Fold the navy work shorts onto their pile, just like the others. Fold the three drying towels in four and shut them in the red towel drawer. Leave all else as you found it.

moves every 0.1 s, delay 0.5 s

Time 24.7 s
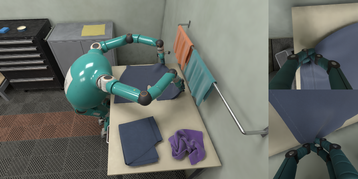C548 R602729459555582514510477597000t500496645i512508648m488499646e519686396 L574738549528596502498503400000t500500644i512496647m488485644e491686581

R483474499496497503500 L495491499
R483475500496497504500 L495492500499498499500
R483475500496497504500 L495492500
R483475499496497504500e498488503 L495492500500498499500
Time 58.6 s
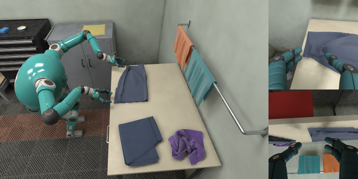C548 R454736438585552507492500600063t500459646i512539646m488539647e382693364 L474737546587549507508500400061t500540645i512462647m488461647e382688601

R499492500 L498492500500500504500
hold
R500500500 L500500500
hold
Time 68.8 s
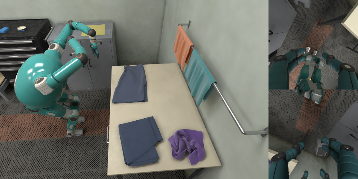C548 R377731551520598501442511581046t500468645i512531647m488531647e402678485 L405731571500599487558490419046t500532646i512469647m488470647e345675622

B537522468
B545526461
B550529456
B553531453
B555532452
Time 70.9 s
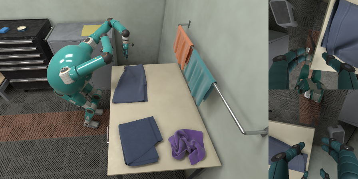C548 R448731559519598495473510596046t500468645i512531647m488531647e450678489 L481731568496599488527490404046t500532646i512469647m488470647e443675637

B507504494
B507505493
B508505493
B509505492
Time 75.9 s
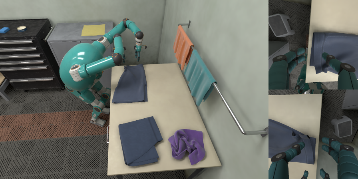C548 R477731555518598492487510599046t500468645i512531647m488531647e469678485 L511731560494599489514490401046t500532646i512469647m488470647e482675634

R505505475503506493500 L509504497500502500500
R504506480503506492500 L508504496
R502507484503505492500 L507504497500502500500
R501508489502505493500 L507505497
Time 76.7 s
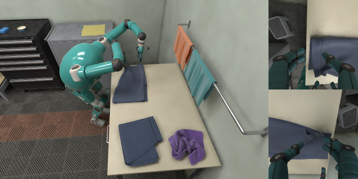C548 R481734538535594496501504600052t500465645i512534647m488534647e471679465 L517733558493599489510490401046t500532646i512469647m488470647e486675630

R500519500e502508500 L502508498
R500514500e502509501 L501507499
R500510500e501505501 L501505499
R500506500e500501502 L500503499
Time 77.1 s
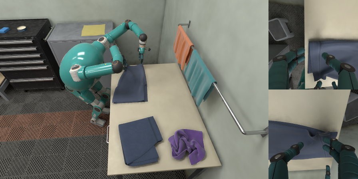C548 R481739535541591496506501600052t500465645i512534647m488534647e472682464 L520735556494599489508490401046t500532646i512469647m488470647e488676628

Re500500500
hold
hold
R500502501t500496500i500505500m500504500
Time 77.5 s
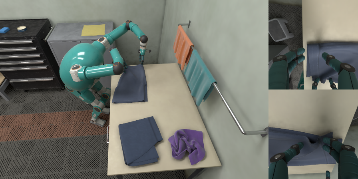C548 R481746535541591497506501600052t500465645i512534647m488534647e472685465 L521739556494599489508490401046t500532646i512469647m488470647e488677627

R500502502t500488500i500516500m500513500
R500502503t500487500i500520500m500513500
R500502504t500491500i500520500
R500502504500499500500i500515500
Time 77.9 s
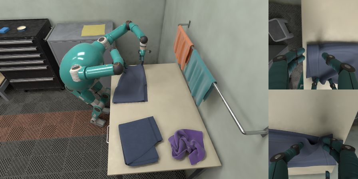C548 R481747535541591497506500600051t500465645i512533646m488534647e472684465 L521739555494599489508490401046t500532646i512469647m488470647e489677627

R500502504
R500502504
R500501504i500504500
R500501504i500503500
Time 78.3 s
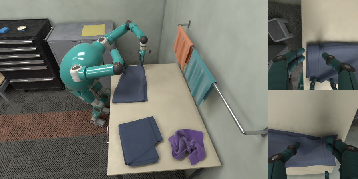C548 R481747537541591497506500600077t500453645i512548646m488546647e472685466 L521739555494599489508490401046t500532646i512469647m488470647e488677627

R500501503i500502500
R500501502499499500500
Rt500504500i500497501m500497500
Rt500508500i500493501m500494500
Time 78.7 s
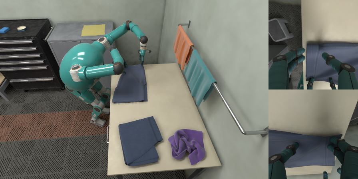C548 R481747538541591498505500600081t500452645i512553646m488547647e472685467 L521739555494599489508490401046t500532646i512469647m488470647e488677627

Rt500510500i500492501m500492500
hold
Rt500505500i500492500m500495500
hold
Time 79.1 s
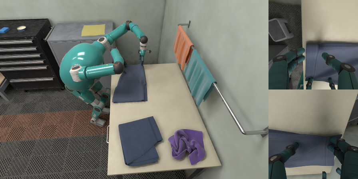C548 R481747539541591498505500600080t500453645i512552646m488547647e472685467 L521739555494599489508490401046t500532646i512469647m488470647e488677627

Rm500497500
Ri500495500
Rt500504500i500494500m500497500
R500497499t500511498i500488500m500491499
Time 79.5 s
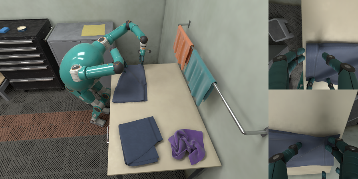C548 R481747539541591498505500600065t500461646i512547647m488539647e472685467 L521739555494599489508490401046t500532646i512469647m488470647e488677627

R500492499499500501500t500520495i500482498m500484497
R500489500499500502500t500525492i500478496m500480495
R500489502498499503500t500519495i500483497m500484497
R502491506497498505500t500508499i500491499m500492499 L500501501499500500500
R503494510496497508500t500500502i500498501m500498501 L500501502498500500500
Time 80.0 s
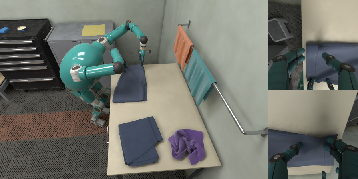C548 R481746539541591498505500600055t500465645i512540647m488534647e472685467 L521739555494599489508490401046t500532646i512469647m488470647e488677627

R504497513496496509500t500498503i500501502m500501502 L499502502498500499500
R505498516496496509500t500497503i500502502 L499502502
R506498518496496509500t500483504i500510502m500514503 L499503502498500499500
R506498518496497508500t500483503i500511501m500515502 L499503502
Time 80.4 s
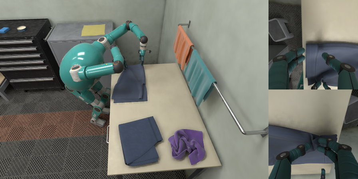C548 R481742540537593496503503600012t500488640i512519643m488515643e472683468 L521739555494599489508489401046t500532646i512469647m488470647e488677627

R504499511497498505500t500487501m500513501
L500501500
R501500500
hold
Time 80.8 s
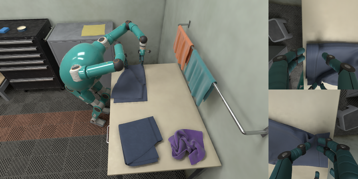C548 R483741546524597492497509600022t500481644i512522646m488518645e472684476 L521740556495599486508486401046t500532646i512469647m488470647e487678630

hold
R500500499t500498500i500502500m500502500
R500500498t500491500i500509500m500509500
R500500497t500491500
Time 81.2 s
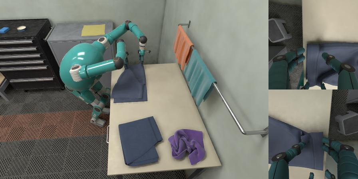C548 R484741549520597490494512599046t500468645i512531646m488531646e471684480 L521741556496599485508486401046t500532646i512469647m488470647e487678630

R500500497
R499499496
R499497496
R499492497
R499488498
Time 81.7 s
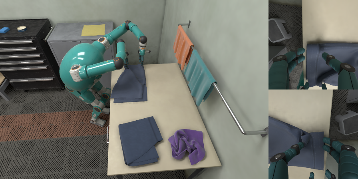C548 R484741548520597490494512599059t500462645i512537646m488537647e471684480 L521741556496599485508486401046t500532646i512469647m488470647e487678630

R499484497
R499482496
R500488497
hold
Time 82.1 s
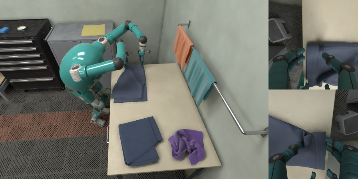C548 R484739547520597490494511599064t500459645i512540646m488540646e472683478 L521741556496599485508486401046t500532646i512469647m488470647e487678630

hold
hold
R500499490500500501500t500508500i500492500m500492500 L500499500t500491500i500508500m500509500
R500499480501500503500t500512500i500488500m500488500 L499497500t500488500i500512500m500512500
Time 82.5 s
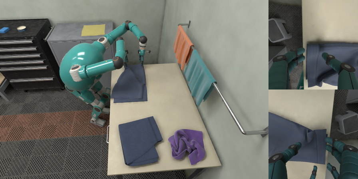C548 R483733545520597490495511599064t500459645i512540646m488540646e471680477 L521741556496599485508486401046t500532646i512469647m488470647e487678630

R501499469502500505500t500512500i500488500m500488500 L498496499501500499500t500488500i500512500m500512500
R502499462502499505500t500512500i500488500m500488500 L496495499t500488500i500512500m500513500
R502499459501499505500t500505500i500496500m500496500e498503459 L494495499t500497499i500502499m500503499
R502499459501500506500t500506498i500495499m500495499 L493495500501500499500t500490496i500508497m500508497
R502499460501500506500t500503500i500497500m500497500 L492497500t500497500i500503500m500502500
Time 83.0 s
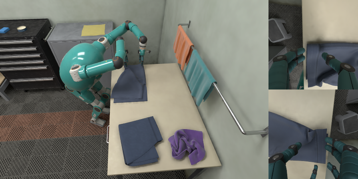C548 R483733541518598490494511599052t500465645i512534646m488534647e471680472 L520740557496599485508486401033t500526646i512475647m488476647e486678630

R501499459502500506500t500504500i500496500m500495500 L492498499t500492498i500507499m500507499
R501500459502500505500t500503501i500496501 L490499499501500500500t500487494i500511496m500511496
R501501459501500503500t500505499i500496499m500496499 L489500499502500500500t500501501i500499501m500499501
R500501459500500502500t500513496i500490497m500490497 L486500499503500499500t500497500i500503500m500503500
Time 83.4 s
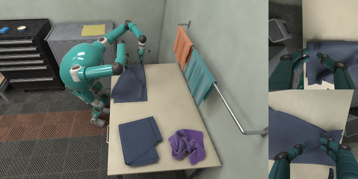C548 R484732525511599493493508599032t500476645i512524646m488524646e471683455 L518738556497599487508487401013t500515644i512485646m488486646e486677630

R500502459501500502500t500502500i500498500m500498500e482502464 L482500498503500499500t500507505i500496503m500495503
R500503459t500496501i500502501m500502501 L479501498503500500500t500499500i500501500m500502500
R501504458501500501500 L477501497503499500500t500504502i500498501m500497501
R501505459501500501500t500496501 L476502497503499499500t500503501i500498501
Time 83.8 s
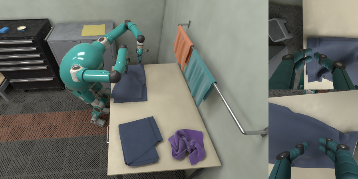C548 R484732509504600496492505600024t500480645i512520647m488520646e466686437 L515738556498599488508488401000t500505641i512493644m488494644e485677631

R500505459501500501500 L475502497503500499500
R500506460501500501500 L475502497
R501507461 L475502497502500500500
R502509462500500501500 L476503497503500500500e503494494
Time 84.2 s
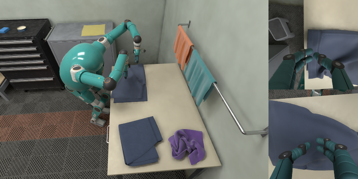C548 R484733491502600497492503600018t500482645i512518646m488517646e458688421 L507738555499600492508492401000t500509644i512491646m488492646e485676631

R501511463500500501500 L478506497503500500500e504494492
R501515469 L482511497502500501500
R501519477500500500500 L487516498502500501500
R501519488 L493518500
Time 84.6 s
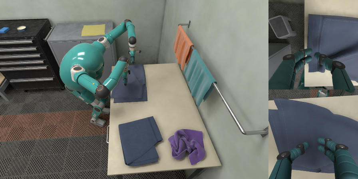C548 R484736472501600499492501600022t500480645i512519646m488519646e447691409 L495739554500600496509496400005t500512645i512489647m488489646e485675630

R501517496 L498517500
R500510500500500500500 L500510500
hold
hold
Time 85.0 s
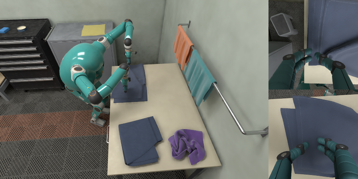C548 R485741459500600500492500600022t500480645i512519646m488519646e438694401 L487742553500600499509499400005t500512645i512489647m488489646e487674627

R500501500502500500500 L500502500
R500501500504500500500 L500503500
Re495497497 L500503500
R500501500501500500500
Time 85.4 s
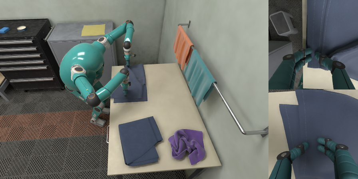C548 R485747457500600500492500600022t500480645i512519646m488519646e437697400 L486748553500600500508500400005t500512645i512489647m488489646e489676626

hold
R500501500
hold
Lt500501501
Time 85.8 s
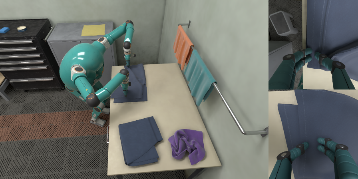C548 R485747457500600503492497600022t500480645i512519646m488519646e436696399 L486748553500600500509500400005t500512645i512489647m488489646e489676626

Rt500504500i500497500m500497500
Ri500496500m500496500
Rt500504500i500496500m500496500
Rt500504500i500496500m500496500
Rt500505500i500496500m500496500 Lt500502501m500499501
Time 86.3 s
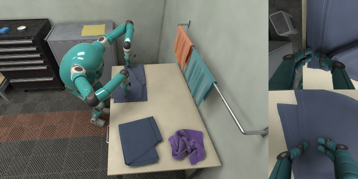C548 R485747457500600503492497600022t500480645i512519646m488519646e436696399 L486748553500600500508500400005t500512645i512489647m488489646e489676626

Ri500496500m500496500 Lt500502500i500499500
Rt500505500i500495500m500495500
Rt500505500i500495500m500495500
Rt500505500i500495500m500495500
